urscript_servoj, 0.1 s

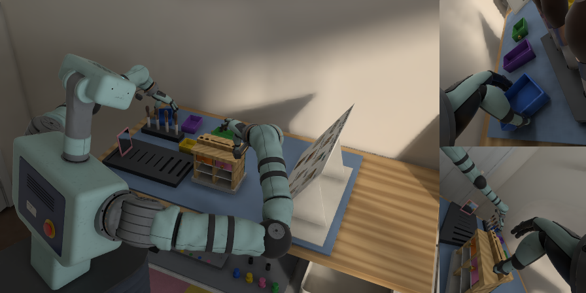R joints 70 66 -33 105 131 -58 -15, 540 -98 1012, 13 48 -87, 23 84 50, 68, tips 13 -1 105, 18 79 105, 3 80 105. L joints 77 55 -44 32 126 -78 -37, 696 413 809, 0 0 -100, -75 66 0, 56, tips 13 -2 105, 18 -71 105, 3 -70 106. Torso joints 146. Base. Camera -301 -885 1799, 58 57 -58, 71 -70 2
servoj([1.2291, 1.1530, -0.5806, 1.8403, 2.2950, -1.0090, -0.2582]) # right
rq_move(39) # right
set_thumb([0.013, -0.001, 0.105]) # right
set_index([0.018, 0.079, 0.105]) # right
set_middle([0.003, 0.080, 0.105]) # right
servoj([1.3352, 0.9646, -0.7731, 0.5544, 2.1930, -1.3689, -0.6409]) # left
rq_move(77) # left
set_thumb([0.013, -0.002, 0.105]) # left
set_index([0.018, -0.071, 0.105]) # left
set_middle([0.003, -0.070, 0.106]) # left
set_torso([0.146])
set_base([0.000, 0.000, 0.0000])

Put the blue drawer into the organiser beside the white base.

set_index([0.018, 0.080, 0.105]) # right
rq_move(132) # left
set_thumb([0.014, -0.020, 0.104]) # left
set_index([0.017, -0.060, 0.105]) # left
set_middle([0.003, -0.067, 0.104]) # left
set_base([0.000, 0.000, 0.0001])
